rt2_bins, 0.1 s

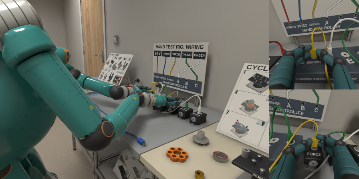R 645 -170 859, 98 -4 -20, 0 -98 20, 9, tips 0 -12 144, 12 13 145, -12 15 147. L 641 22 866, 99 7 -13, 4 -98 -17, 10, tips 0 13 145, 12 -13 146, -12 -15 147. Base. Camera 26 -729 1126, 54 80 -25, 83 -56 1

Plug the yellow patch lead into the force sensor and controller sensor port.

0 131 128 142 128 123 134 255 128 128 128 128 128 128 128 128 128 131 127 141 129 122 133 255 128 128 128 128 128 128 128 128 128 128 128 128
